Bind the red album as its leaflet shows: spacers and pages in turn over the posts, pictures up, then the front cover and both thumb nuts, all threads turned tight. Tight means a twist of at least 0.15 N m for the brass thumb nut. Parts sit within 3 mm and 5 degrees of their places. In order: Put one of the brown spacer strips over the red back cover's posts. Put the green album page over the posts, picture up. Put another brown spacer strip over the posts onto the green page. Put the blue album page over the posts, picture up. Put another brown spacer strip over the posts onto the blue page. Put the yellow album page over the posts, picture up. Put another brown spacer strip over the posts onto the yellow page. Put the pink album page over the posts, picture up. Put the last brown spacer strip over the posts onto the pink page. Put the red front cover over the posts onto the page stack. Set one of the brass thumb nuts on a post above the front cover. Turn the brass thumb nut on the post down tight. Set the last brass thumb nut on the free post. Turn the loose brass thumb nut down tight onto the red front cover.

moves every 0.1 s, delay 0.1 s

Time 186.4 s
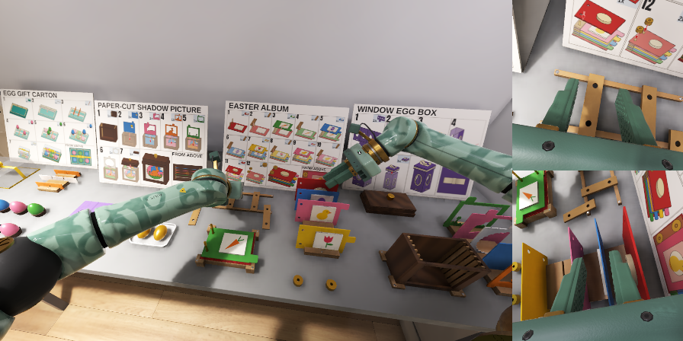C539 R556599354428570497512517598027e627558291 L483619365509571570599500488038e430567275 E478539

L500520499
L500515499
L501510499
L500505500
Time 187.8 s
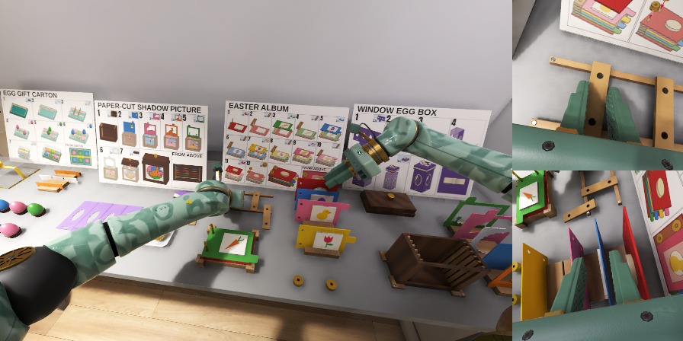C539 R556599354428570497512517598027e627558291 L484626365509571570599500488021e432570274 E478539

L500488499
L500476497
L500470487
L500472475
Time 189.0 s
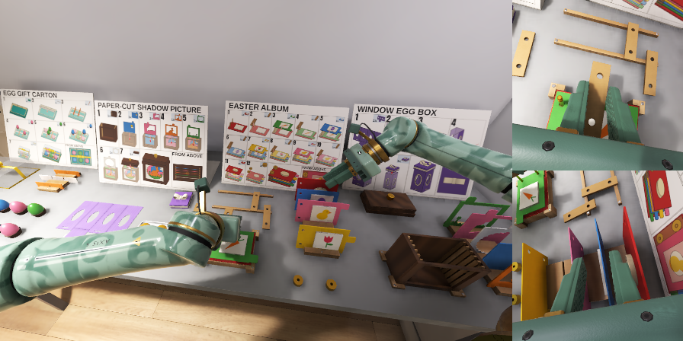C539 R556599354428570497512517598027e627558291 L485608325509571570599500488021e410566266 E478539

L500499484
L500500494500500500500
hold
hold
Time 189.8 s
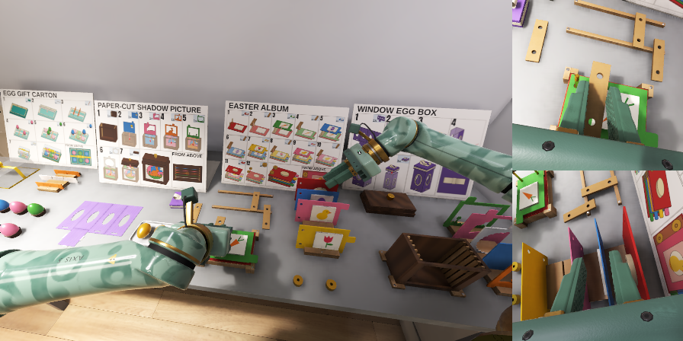C539 R556599354428570497512517598027e627558291 L478608322508571570599501488021e404565262 E478539

R501500500 L486503501
L495504500
L500503500
hold
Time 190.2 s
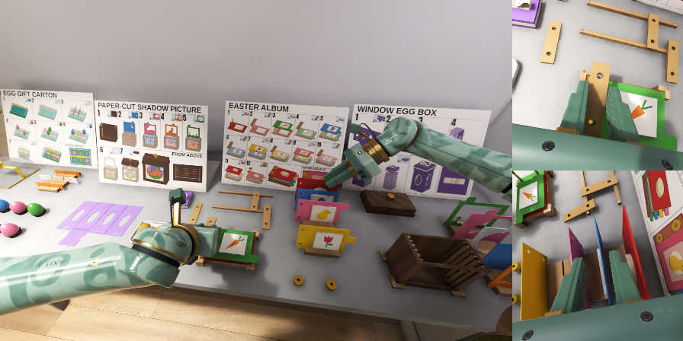C539 R556599354428570497512517598027e627558291 L474610323508571570599501488021e401566260 E478539

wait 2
L499500500
L499501500
L499504499
L499505499
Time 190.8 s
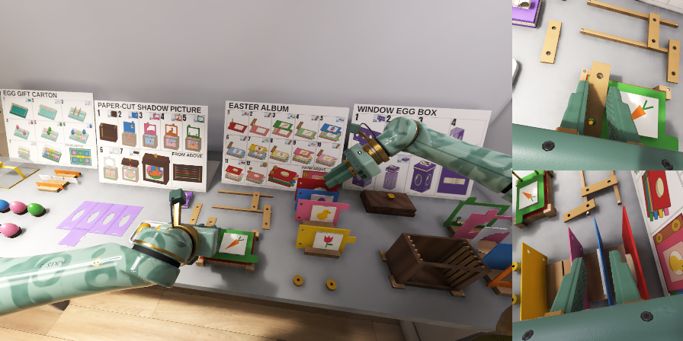C539 R556599354428570497512517598027e627558291 L474611323508571570599501488021e401566259 E478539

L500506500
L500506500
L500508499
L500509499
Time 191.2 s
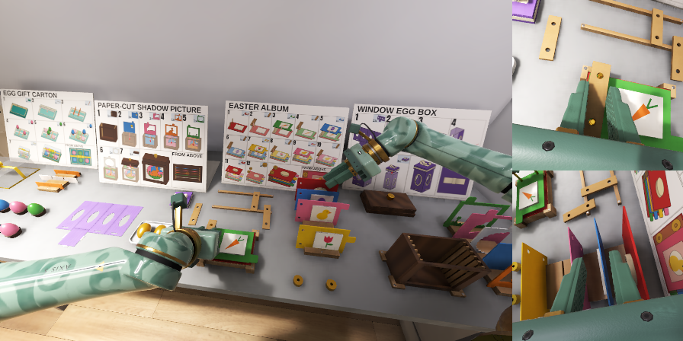C539 R556599354428570497512517598027e627558291 L474614323508571570599501488021e402568259 E478539

L500506500
hold
hold
L500500499
L500501499
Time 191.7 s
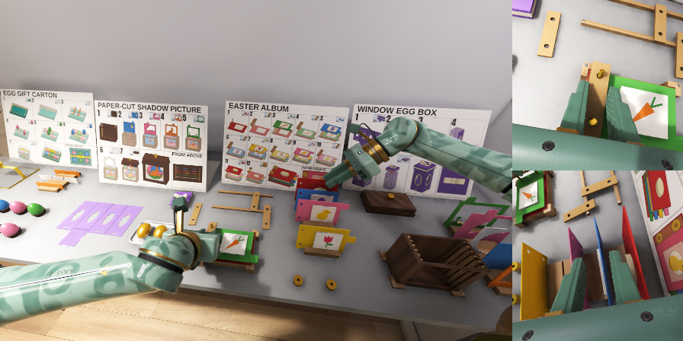C539 R556599354428570497512517598027e627558291 L474616323508571570599501488021e402569259 E478539

L500506500
L500511500
L500512499
L500510499499500500512
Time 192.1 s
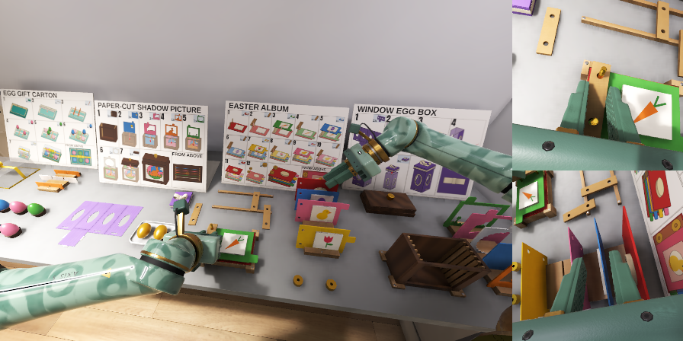C539 R556599354428570497512517598027e627558291 L474619323508571570599501488021e402571258 E478539

hold
L500501500500500500500
hold
hold
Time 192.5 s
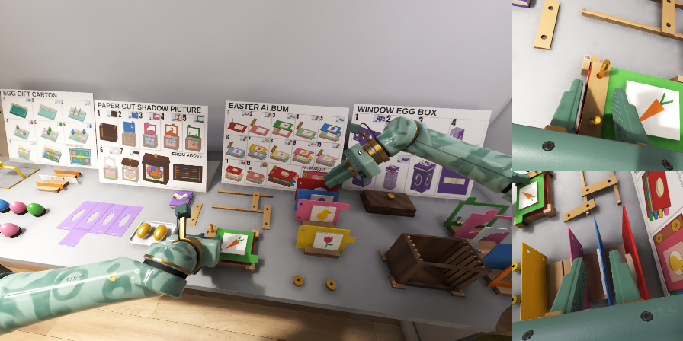C539 R556599354428570497512517598027e627558291 L474621323508572569599501488033e402572258 E478539

hold
R504508497 L500486499
R509516495499500500497 L501472499500500500507
R512523493 L504461500501501500500
R511527493 L510457500502502500519
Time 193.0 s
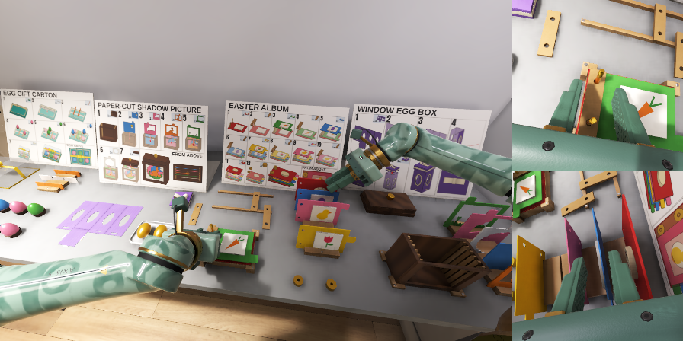C539 R559605353428570497512517598024e628558289 L474611323509571570599501487040e402566260 E478539

R506525494 L524458500503504499500
R502518496500500499496 L538462501505506499515
R501510498 L545465501506507499500
R500503499500500500480 L547466501507508498514
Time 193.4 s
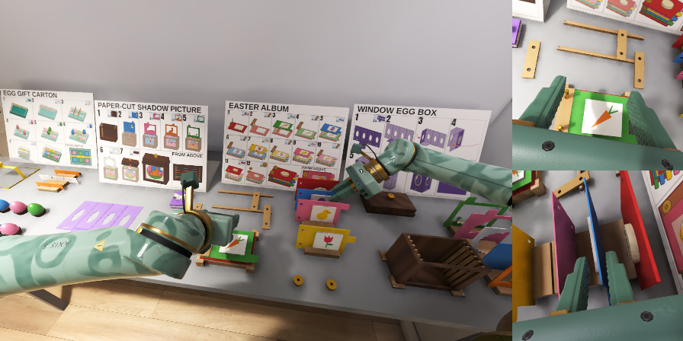C539 R561613351429570496512518598020e628559288 L488594323515566573598500480068e409559267 E478539

L547465500507508498500
L544466500506507498508
L536472500505506498500
L526480500504505499500
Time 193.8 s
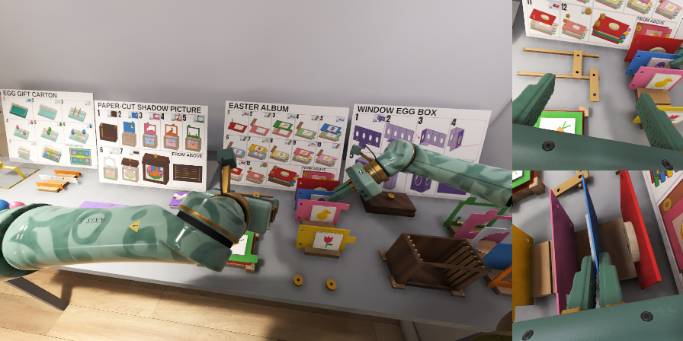C539 R561613351429570496512517598006e628559288 L507581324524559577595500470090e421553274 E478539

L514489500503503499500
hold
L500499499
hold
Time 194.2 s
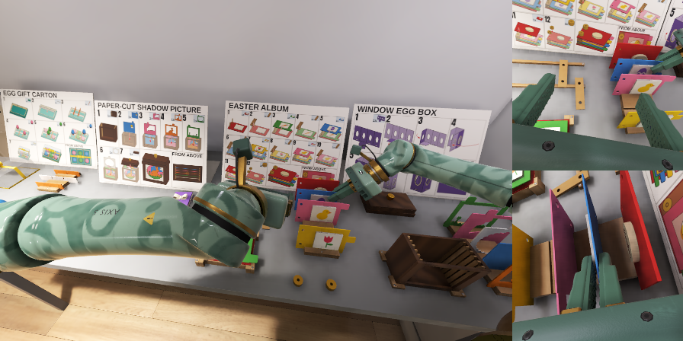C539 R561613351429570496512517598006e628559288 L510578324527557577594500467090e424552275 E478539

R500497500
R501486502
R501473504
R501459507
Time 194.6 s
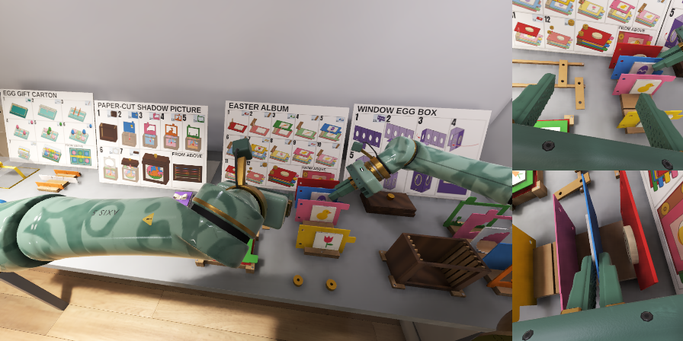C539 R561608352429570496512518598006e628558288 L510578324527557578594500467090e424552275 E478539

R500451507
R497453505497501501500
R492461501493501502500
R486476495489501503500
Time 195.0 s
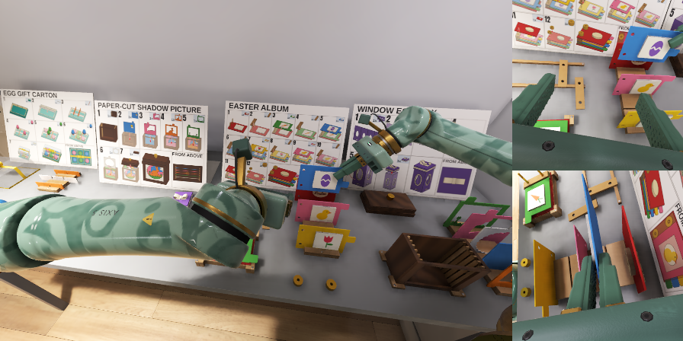C539 R560589354428569494513522597006e627556291 L510578324527557578594500467090e423552275 E478539

R481490489485502503500
R478498485483503504500
R477501483482503505500
R477502483482503505500
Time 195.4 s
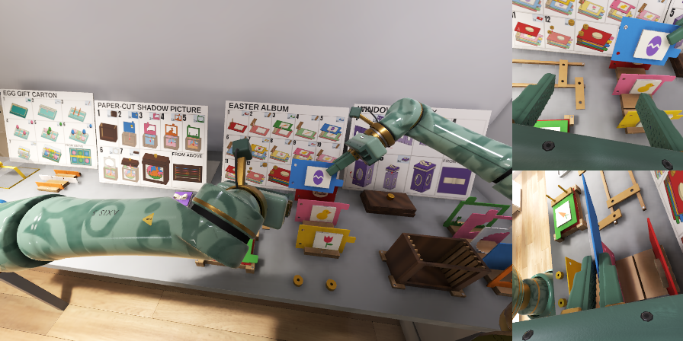C539 R551587349424562481515545588006e624560294 L510578324527557578594500467090e424552275 E478539

R476502484482503505500
R477501484482503505500
R477501484482502505500
R477500484482502505500
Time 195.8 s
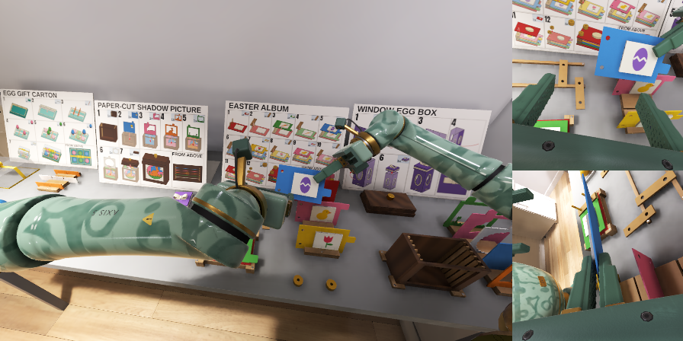C539 R541588342419550469514568572006e621566296 L510578324527557578594500467090e424552275 E478539

R477500485482503505500
R477501485482503505500
R477501485482503505500
R478500485482503504500
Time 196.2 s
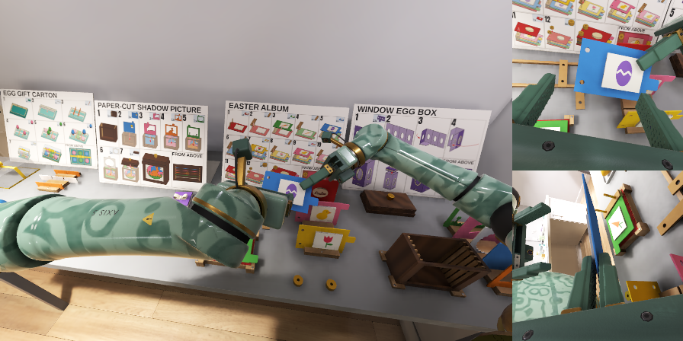C539 R531588336414534461512586550006e617572297 L510578324527557577594500467090e423552275 E478539

R478500485482503504500
R478500485482503505500
R479500487483503505500
R483500489486502504500
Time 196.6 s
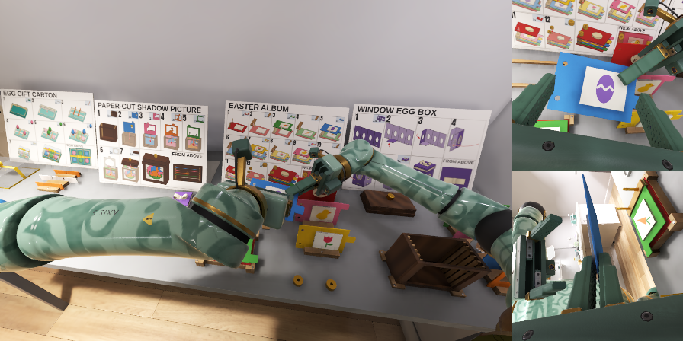C539 R522589330411518458508596525006e614579296 L510578324527557577594500467090e424552275 E478539

R487499492490502503500
R493500495495501501500
hold
hold
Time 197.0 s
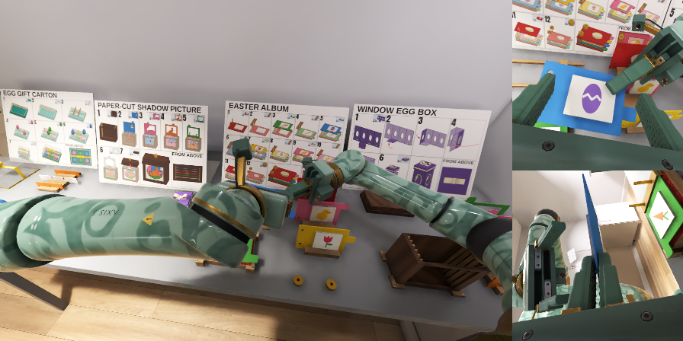C539 R518589327410512458506599516006e613581295 L510578324527557578594500467090e424552275 E478539

hold
L500507500500500500496
L500514502499500500491
L500519503499501500500
R500499500 L500520502
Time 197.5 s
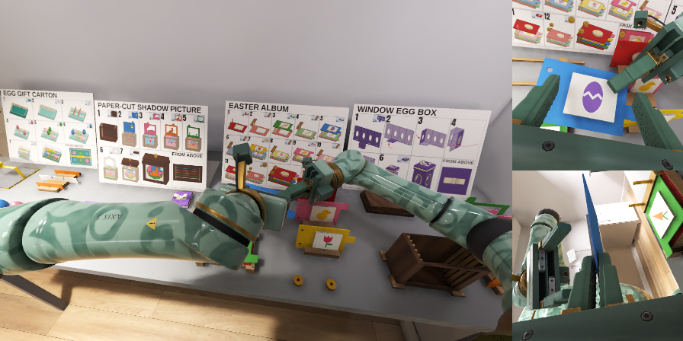C539 R518589328410512458506598516006e613581295 L510582324527558577594500467081e423555275 E478539

L500515501
L501510501
L501505500
hold
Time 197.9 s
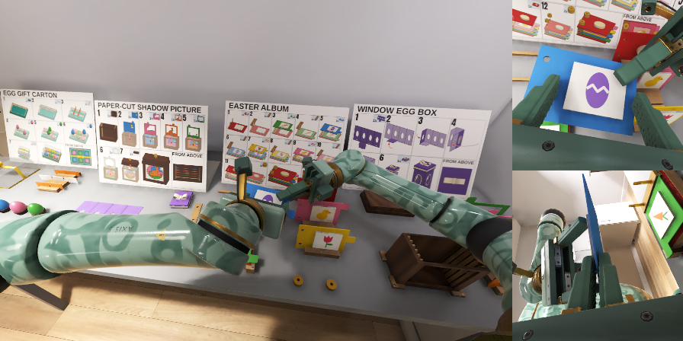C539 R518589328410512458506598516006e613581295 L511588325527558577594500466081e424558274 E478539

hold
L500500500500500500495
hold
hold
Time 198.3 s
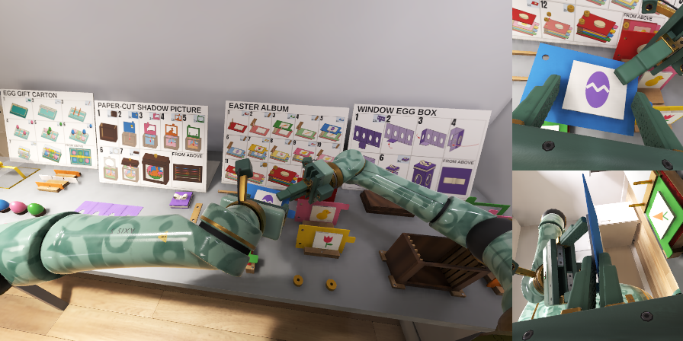C539 R518589328410512458506598516006e613581295 L511589325527558577594500466076e424558274 E478539

L500499499
L500499499500500500460
L500499499500500500460
L500499499500500500490
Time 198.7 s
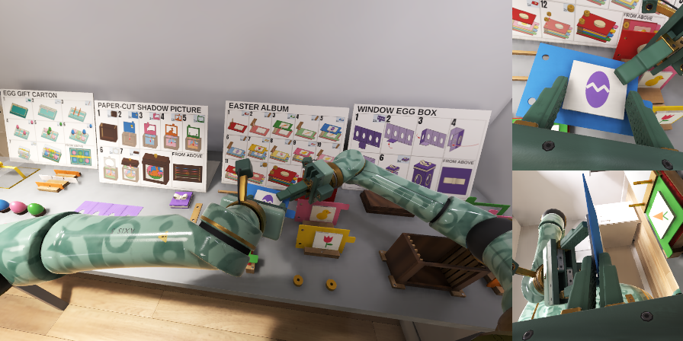C539 R518589328410512458506599516006e613581295 L511588325527558577594500466065e424558274 E478539

L500499499500500500490
L500499500500500500490
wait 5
R500500499500500500518
hold
hold
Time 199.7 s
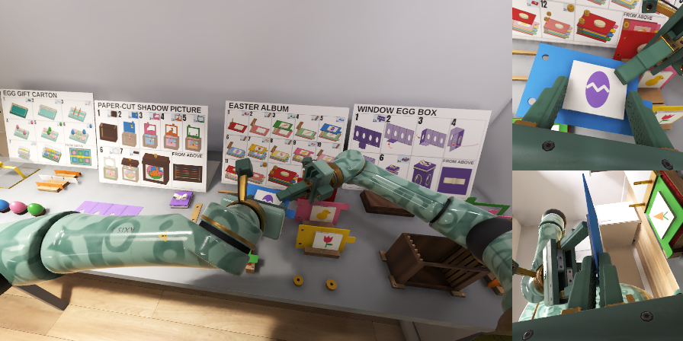C539 R518589328410512458506599516024e613581295 L511588325527558577594500466065e424558274 E478539

L500500499
R505499502
R513498506
R523495510 L495501497
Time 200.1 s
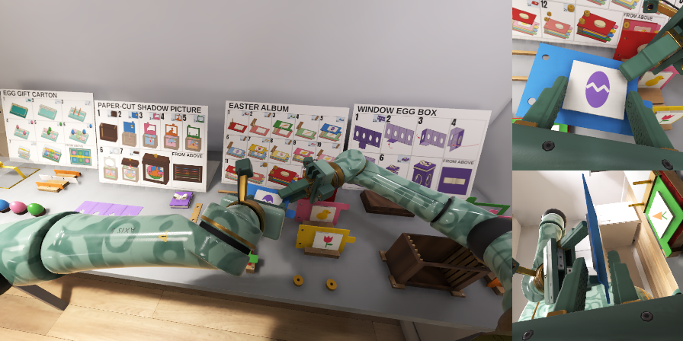C539 R521588329410512458506599516024e614580295 L511589325527558577594500467065e424558274 E478539

R531492513 L487503493500499500500
R534487515 L481510490498497501500
R534482515 L479520490495493501500e491512493
R529482513 L480529490492490502500
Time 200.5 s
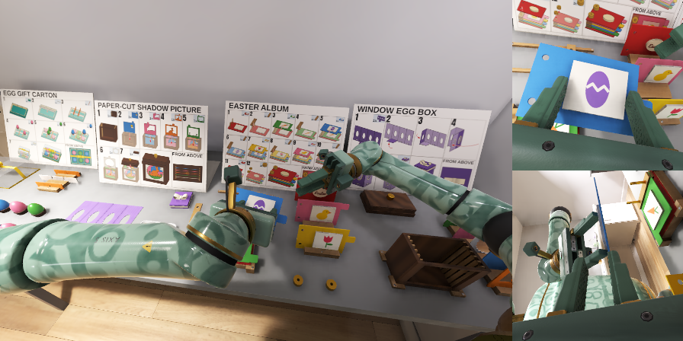C539 R534584335410512458506599516024e618574295 L504593322523561576596499471065e419561272 E478539

R522486510 L481533489491489502500
R513491506 L483530490492489502500
R505496502 L487524492494491502500
L492514495496495502500
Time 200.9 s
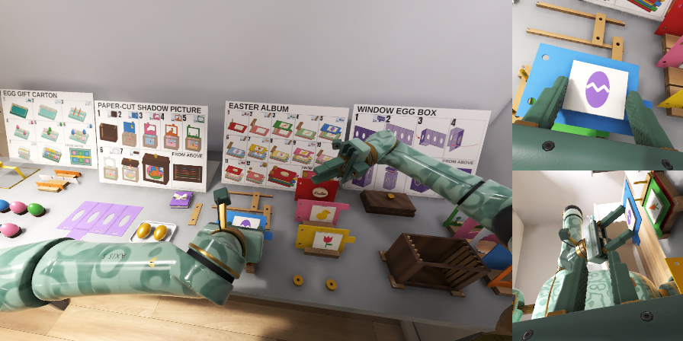C539 R541580338410512458506599516024e619571295 L496606318510569571599500486065e419567270 E478539

L497506497498498501500
L499501499
hold
hold
L494500501
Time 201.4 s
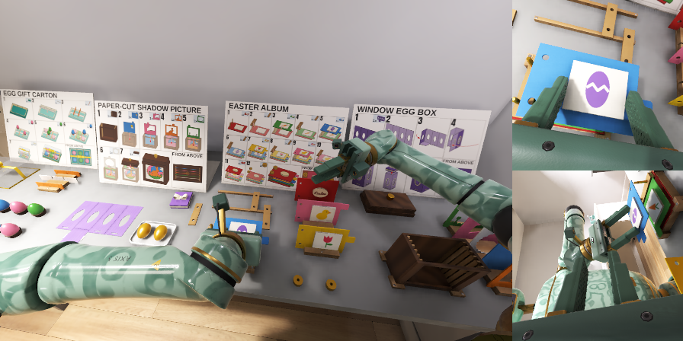C539 R541580338410512458506599516024e619572295 L496608317509571570599500488065e419567270 E478539

L488501501499500500500
L486502501
L488502501499500500500
L492503501
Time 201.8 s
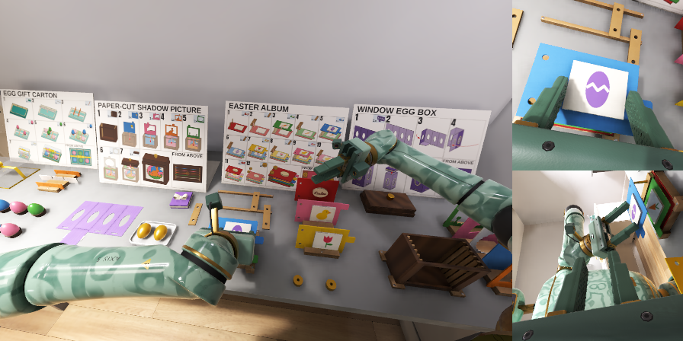C539 R541580338410512458506599516024e619572295 L491608318509572569599500488065e414567268 E478539

L497504500
L500504499
hold
hold
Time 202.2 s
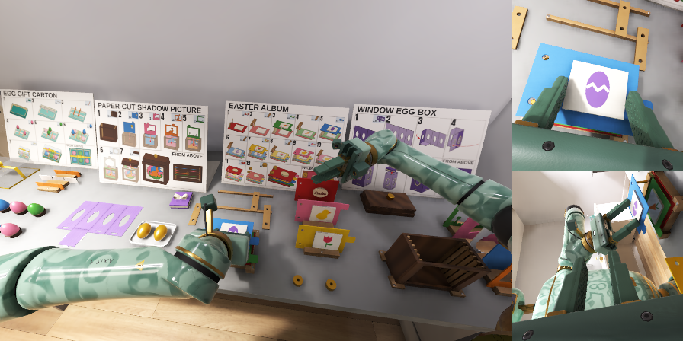C539 R541580338410512458506599516024e619572295 L490610318509572569599500488065e414567268 E478539

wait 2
L500500500
L500503500
L500506500
L500506500
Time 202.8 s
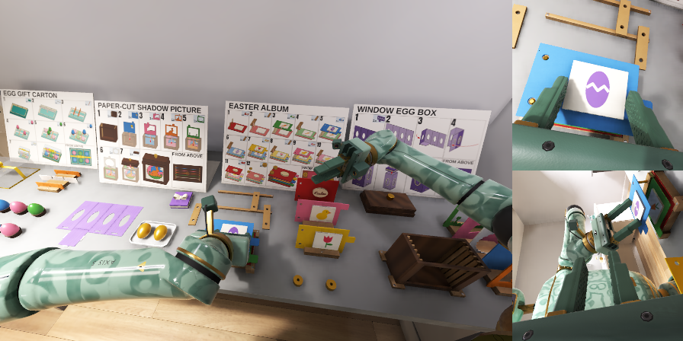C539 R541580338410512458506599516024e619572295 L490611318508572569599500488065e414568267 E478539

L500506500
L500508499
L500509499
L499506499
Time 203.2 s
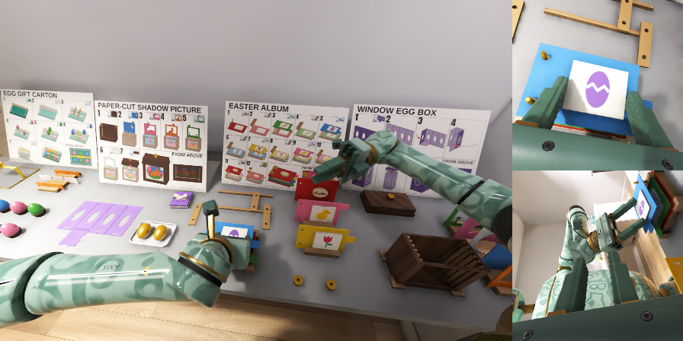C539 R541580338410512458506599516024e619572295 L490615318508572569599500488065e414570267 E478539

hold
L500500500
hold
hold
L500504499
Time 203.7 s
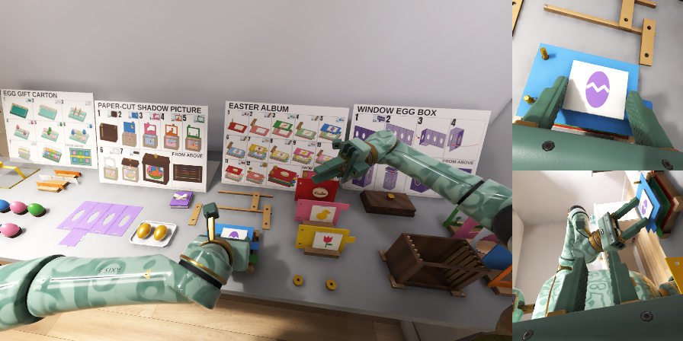C539 R541580338410512458506599516024e619572295 L490616318508572569599500488065e414571267 E478539

L500509499
L500510499
L500507499500500500512
L500504500
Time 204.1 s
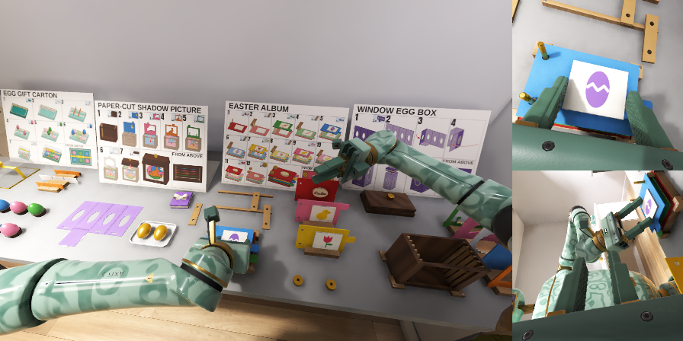C539 R541580338410512458506599516024e619572295 L490619318508572569599500488065e414573266 E478539

hold
hold
hold
hold
R490504500505499499505 L500489499
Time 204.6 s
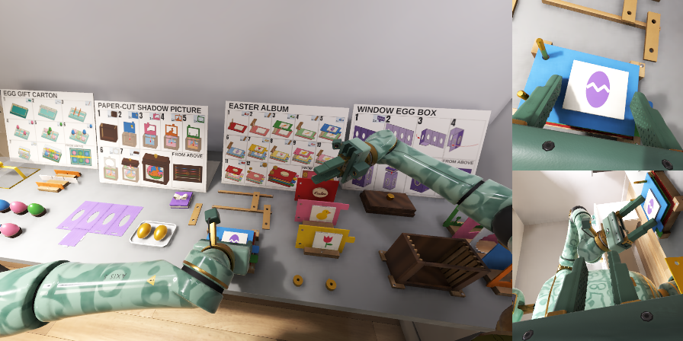C539 R541580338410512458506599516024e619572295 L490619318508572569599501488077e414573266 E478539

R479508501509498497513 L500476499500500500503
R469513503514497496500 L497462499
R463516503517496495509 L494455498
R460517504518495494500 L486454494
